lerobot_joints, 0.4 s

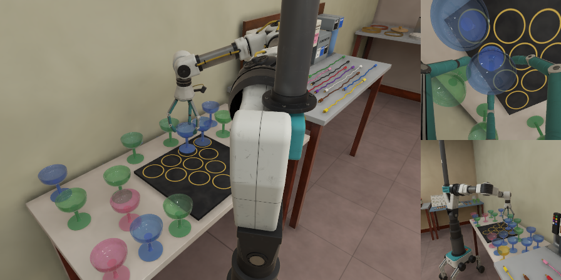R joints 67 100 -81 119 85 -73 -71, 354 -572 134, 0 0 -100, 0 100 0, 84, tips 0 -48 200, 42 25 199, -43 25 199. Torso joints 345. Base. Camera 20 450 771, 18 -82 -55, -98 -22 0
{"j1.pos": 66.5, "j2.pos": 100.3, "j3.pos": -81.3, "j4.pos": 118.9, "j5.pos": 85.4, "j6.pos": -73.4, "j7.pos": -70.6, "grip.pos": 48, "thumb_x.pos": 0.0, "thumb_y.pos": -47.6, "thumb_z.pos": 199.6, "index_x.pos": 42.3, "index_y.pos": 24.5, "index_z.pos": 199.4, "middle_x.pos": -42.8, "middle_y.pos": 24.5, "middle_z.pos": 199.3, "t1.pos": 344.9, "forward.pos": 0.0, "left.pos": 0.0, "turn_left.pos": 0.0}

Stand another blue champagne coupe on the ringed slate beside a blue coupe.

{"j1.pos": 65.6, "j2.pos": 100.2, "j3.pos": -82.3, "j4.pos": 118.9, "j5.pos": 84.3, "j6.pos": -71.4, "j7.pos": -70.2, "grip.pos": 40, "thumb_x.pos": 0.0, "thumb_y.pos": -42.7, "thumb_z.pos": 199.3, "index_x.pos": 35.4, "index_y.pos": 20.1, "index_z.pos": 198.6, "middle_x.pos": -35.9, "middle_y.pos": 20.5, "middle_z.pos": 198.7, "t1.pos": 344.9, "forward.pos": 0.0, "left.pos": 0.1, "turn_left.pos": 0.0}
